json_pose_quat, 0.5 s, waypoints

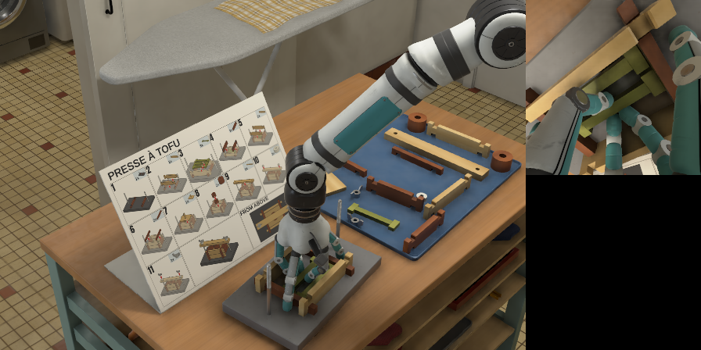R 588 372 41, -1 0 -100, 100 -7 0, 13, tips 0 -14 146, 89 -29 145, 9 12 146, -8 13 146, -89 -29 145. Base. Camera 15 1333 1086, 46 -67 -59, -82 -57 -1
{"arm": {"position": [0.588, 0.372, 0.041], "rotation": [0.001, -0.731, -0.683, 0.003], "gripper": 0.013, "thumb": [0.000, -0.014, 0.146], "index": [0.089, -0.029, 0.145], "middle": [0.009, 0.012, 0.146], "ring": [-0.008, 0.013, 0.146], "little": [-0.089, -0.029, 0.145]}, "base": [0.000, 0.000, 0.000]}

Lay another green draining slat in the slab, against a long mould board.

{"arm": {"gripper": 0.018, "thumb": [0.000, -0.016, 0.147], "index": [0.090, -0.029, 0.145], "middle": [0.010, 0.014, 0.146], "ring": [-0.011, 0.014, 0.146]}}
